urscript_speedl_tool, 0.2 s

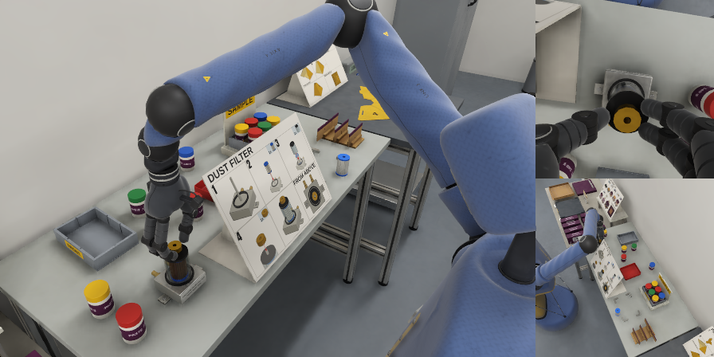R -204 635 666, 0 100 0, -49 0 -87, 34, tips 0 -29 177, 15 28 178, -15 28 178. Base. Camera 774, 1 56 83, 100 -1 0

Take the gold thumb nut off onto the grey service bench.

speedl(in_tool([0.001, -0.001, -0.002, -0.02, -0.01, 1.83]), a=5)
rq_move(198)
set_thumb([0.000, 0.000, 0.000])
set_index([0.000, 0.000, 0.000])
set_middle([0.000, 0.000, 0.000])
set_base([0.000, 0.000, 0.00])
